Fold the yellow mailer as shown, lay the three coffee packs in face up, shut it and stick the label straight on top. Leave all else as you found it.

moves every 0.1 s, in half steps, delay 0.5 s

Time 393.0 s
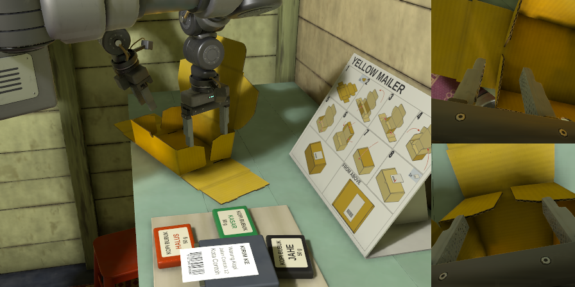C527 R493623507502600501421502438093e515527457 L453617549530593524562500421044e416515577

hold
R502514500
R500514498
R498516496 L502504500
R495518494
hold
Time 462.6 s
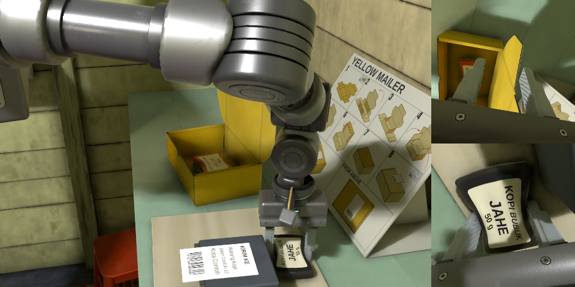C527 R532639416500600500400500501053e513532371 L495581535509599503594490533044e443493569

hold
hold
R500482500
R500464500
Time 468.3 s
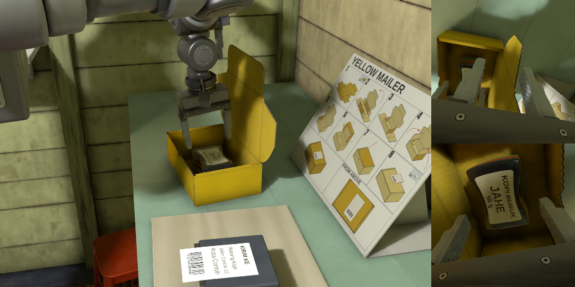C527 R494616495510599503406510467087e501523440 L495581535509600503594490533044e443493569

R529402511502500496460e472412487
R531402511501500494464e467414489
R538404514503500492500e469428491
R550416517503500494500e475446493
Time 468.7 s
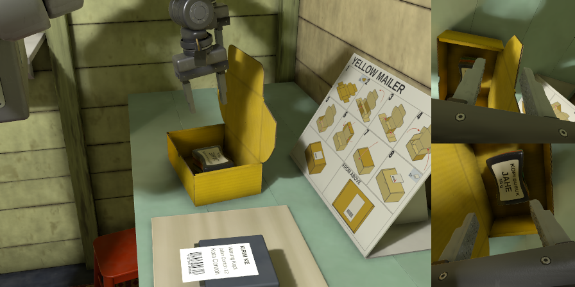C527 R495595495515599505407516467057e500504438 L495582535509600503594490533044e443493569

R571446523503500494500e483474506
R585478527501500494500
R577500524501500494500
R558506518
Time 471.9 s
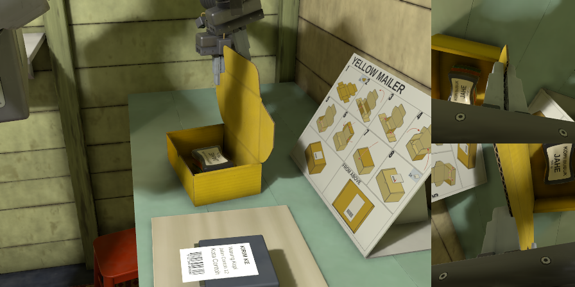C527 R515573501525597509409526468000e494488437 L501598538499600500594500534002e451505564

R480584482
R491570489
R501560494
R508556497
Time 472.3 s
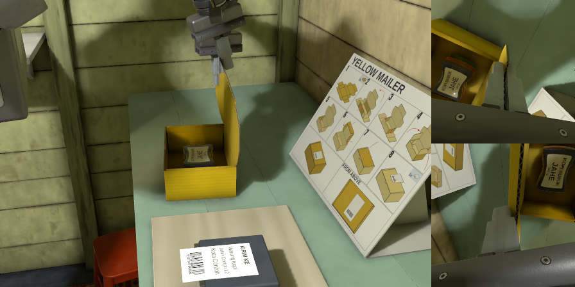C527 R505576499525596510409527468000e494487436 L501598537500600500594500533002e451505564

R520556502
R531544507
R529530509
R521518508
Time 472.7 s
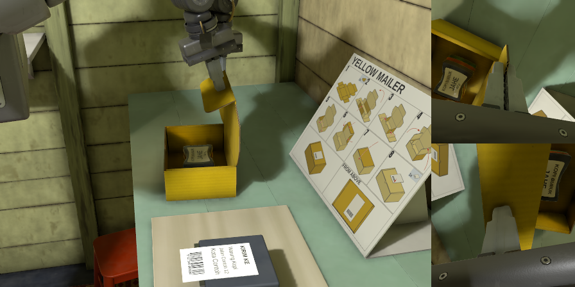C527 R502588497526596510409527468000e497494437 L501598537500600500595500533002e451505564

hold
R502504502
hold
hold
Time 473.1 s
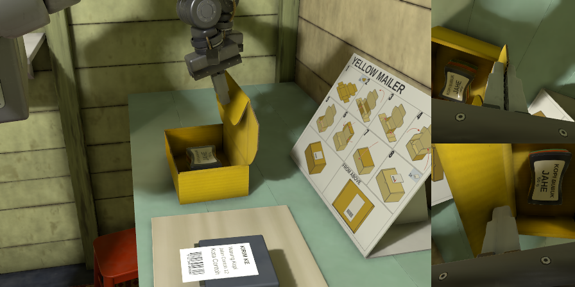C527 R505596498524597509409526468000e498500439 L501598538499600499594501534002e452506563

R504510504
R507516507
R507520509
R507518511
R509518511e493504513
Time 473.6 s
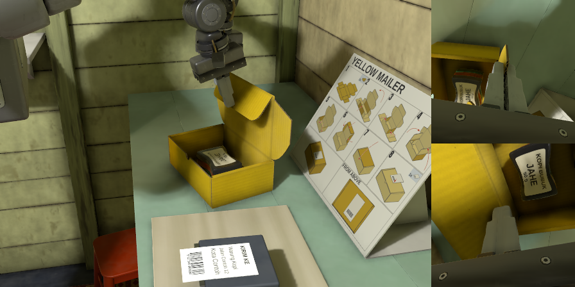C527 R507597498524597509409526468000e498502439 L501598538499600500594501534002e451506564

R509516511
R507512507
hold
hold
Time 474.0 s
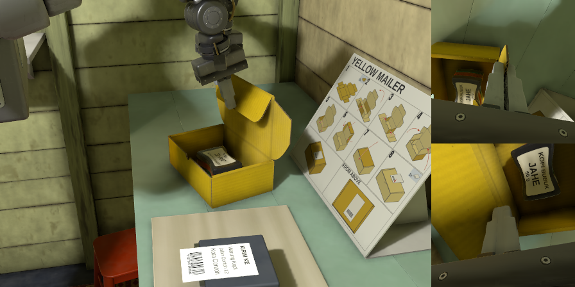C527 R508599500524597509409526468000e498504440 L501598538500600500594501534002e451506564

hold
R492494483500484500500
R485482469500472500500
R485466469500478500500
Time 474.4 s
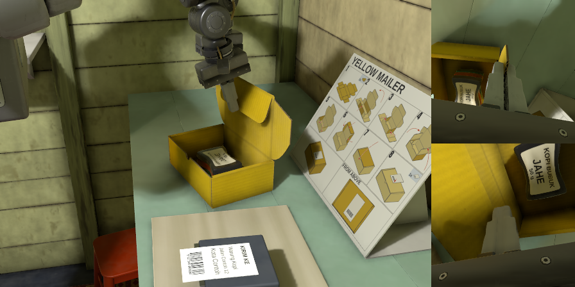C527 R510602502524597509409526468000e497506442 L501598538499600500594501534002e451505564

R486452481
R491430495
R502414498498500500540e484432482
R529424485498500502540
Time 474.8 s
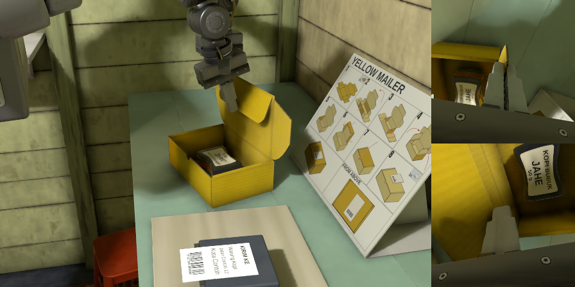C527 R509601500524597510411526461000e498505441 L501598538499600500594501534002e451505564

R553448464497500506540
R568476442495500511540
R573496428493500513540 L502502498500500500540
R574506422493500513535 L500502500500500500540
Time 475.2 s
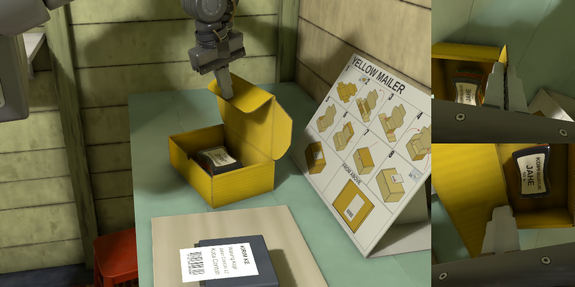C527 R506589497523597512414526456000e499497435 L501598537499600500594501534002e451505564

R575510426493500513500e519502452 L498500500500500500540
R578520437493500513500 L498500500500500500540
R581530449493500513500 L498502502500500500529
R587542463491500513500 L488508521500498500500
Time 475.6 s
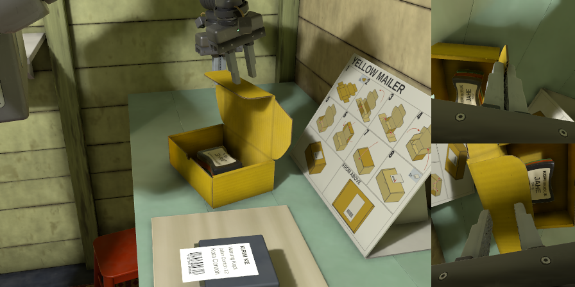C527 R517579488518598509413520455036e500489427 L501598538499600500594501534002e451505564

R588548473491500511500e505560544 L478514543500492500500
R576562480493500509500e503576550 L491520563500486500500
R557570484497500506500e503584544 L516522571500484502500
R531570487 L540520554500486502500
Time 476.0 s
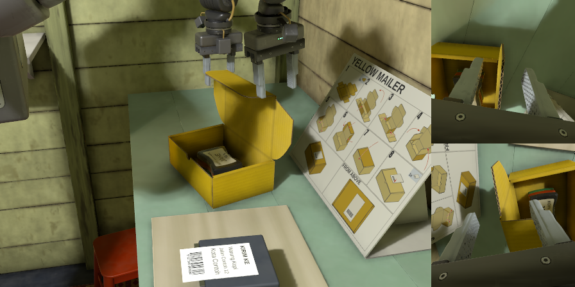C527 R533582474508600505412509454064e505491417 L501597537499600500594501534056e451505564

R511562489 L551514527500490500500
R501538492 L537508506500494500500
L514502501
hold
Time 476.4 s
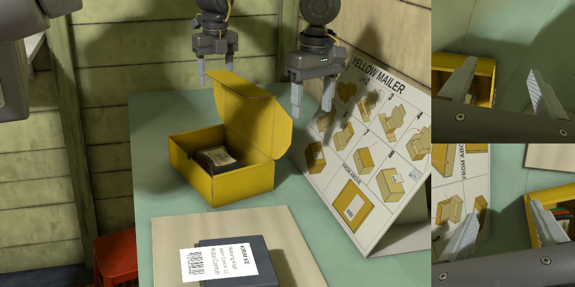C527 R549592468500600500411500454064e507503423 L499600547499600500591501540064e448507569

R498500504498500500500
R500502502
hold
hold
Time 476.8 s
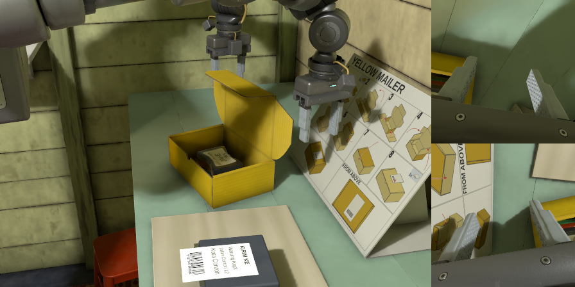C527 R552603466499600500411499454064e508514426 L508602552498600499589502546064e452511565

hold
L498500498
R500500500
L500500500
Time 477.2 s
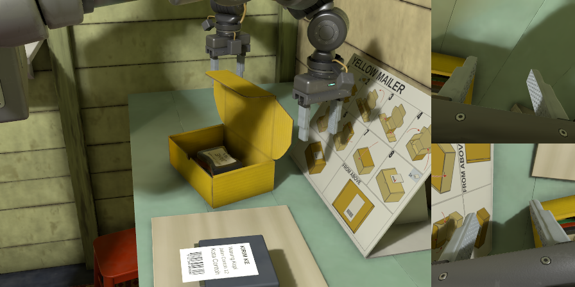C527 R552602467499600499411498454064e507515427 L507602553499600499589502546064e452511565

hold
hold
hold
R492502505 L497502490500498500500
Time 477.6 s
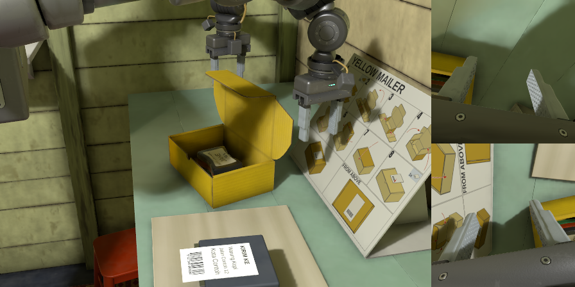C527 R552602466499600499411499454064e507515427 L507602552499600499589502546064e452511565

R487502509500498502500 L492502483
R483502508 L490502481e500488498
R482502502 L488502483
R479502496 L486500483
R477502494 L484500484
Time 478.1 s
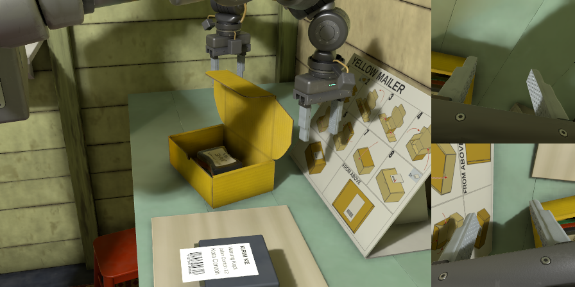C527 R552602466499600499411499454064e507515427 L507602552499600499589502546064e452511565

R473500495 L482500482
R467500495 L477502474
R455500497 L472500465
R444500500500500500500 L469500453
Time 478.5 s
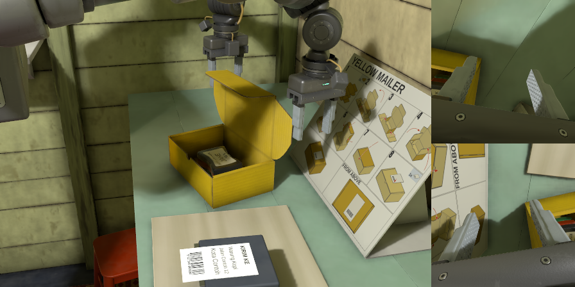C527 R548602468498600499412498453064e508514426 L505602549498600499588502547064e452509565

R441498510500496500500 L478498444498504500500
R446500520500490500500 L488500443498510502500
R451502531500480502500 L500502442500520500500
R456502539500474502500 L508502443500526500500
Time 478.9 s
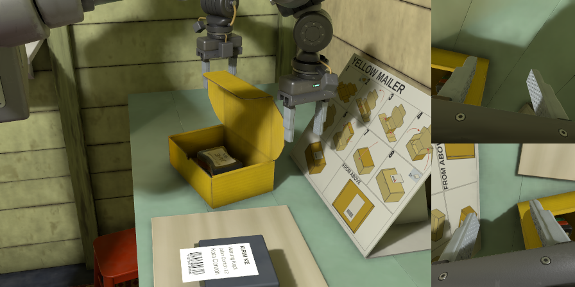C527 R543602466499600499412498453064e510512420 L500602545498600500588502547064e450509567

R462500542500472500500 L514500444498528500500
R466502542502474498500 L515502450500526498500
R470508519505484489500 L500508464505516489500e510486479
R470516497510494481500 L481516476512506481500e498490500
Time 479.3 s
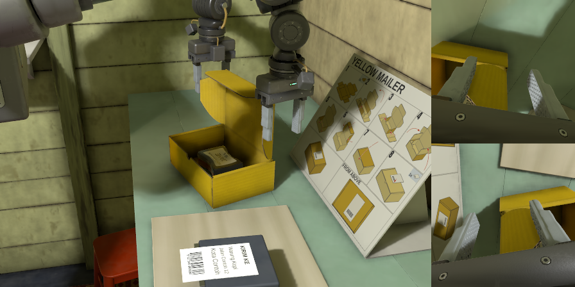C527 R532602468499600499415498448064e511510416 L496602535498600499591502542064e450508567

R468524483517500472500 L470524481517500470500e495500509
R468530481520500466500e513502456 L466530480518500466500
R470534483520500464500 L468536483518500466500
R474538485518500466500 L472542485518500466500
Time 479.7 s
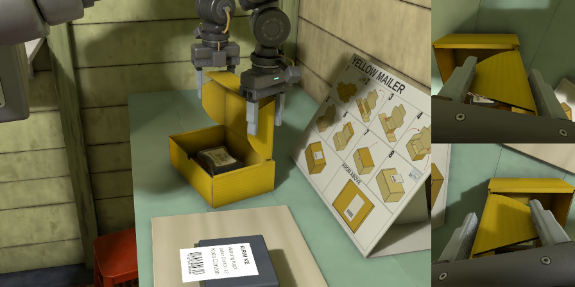C527 R524602476500600500426500432064e508509422 L499602524500600500597500524064e455508559

R479542488518500466500 L479544488518500466500
R483544492517500468500 L483544490517500468500
R489530495510500481500 L491528493510500481500
L496516498
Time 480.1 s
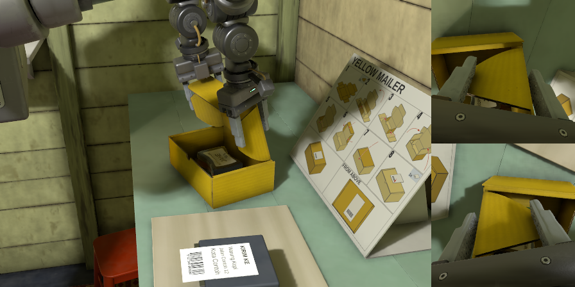C527 R518607473522597511430524433065e511509414 L493606520521597512595477521064e455508559

hold
hold
hold
R501492490 L498504504
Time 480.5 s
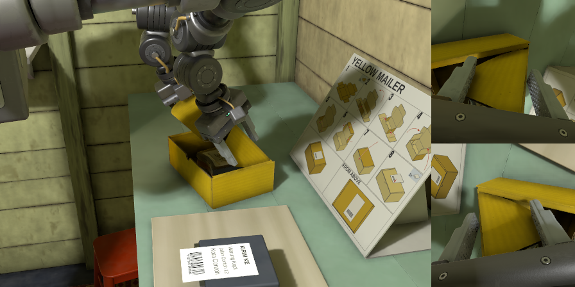C527 R514614471544587524438548438065e512516414 L489614518544587523586452517064e460515551

R498476480
R479452470498500502500 L496504504
R452436467496500504500e488424501
R438428464495500507500e481410508
R436428469495502509480
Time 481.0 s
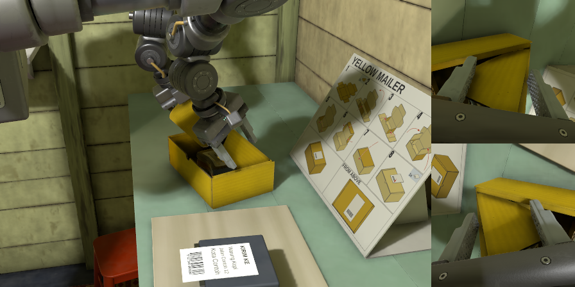C527 R514614471545586524439549438065e512517415 L489614518545586523586451517064e462516549

R439442494497510510500
R442458526499518514500
R452478555504524516500
R461492570506528515500
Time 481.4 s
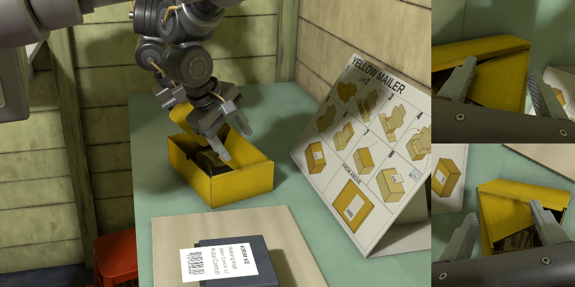C527 R509606466543587523438547438064e511509412 L489614518545587523586451517064e461516549

R471502563503524514500
R479504545503516510500
R488502523503508506500
hold
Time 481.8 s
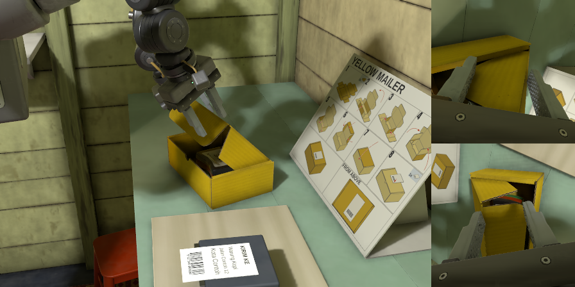C527 R496593464538590520431542441044e506495418 L488614518544587523586452517064e461516549

hold
hold
hold
hold
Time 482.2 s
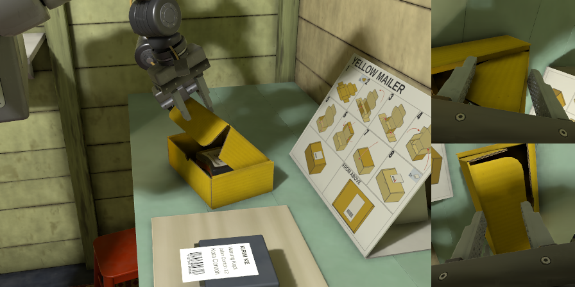C527 R490592476532593517419536455044e502494428 L488614519544587523586452517064e461516549

R502504500
hold
hold
hold
R517508508497502508500e505498487
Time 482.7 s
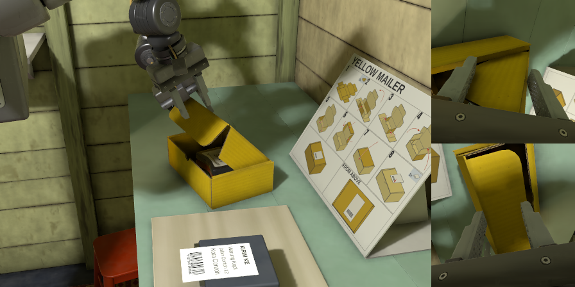C527 R489592477531593517418536456044e501494429 L488614519544587523586452517064e461516549

R532516517494502515500
R540530518493500511500
R536542516
R528548513500500498500
R517546512504500496500 L498502504
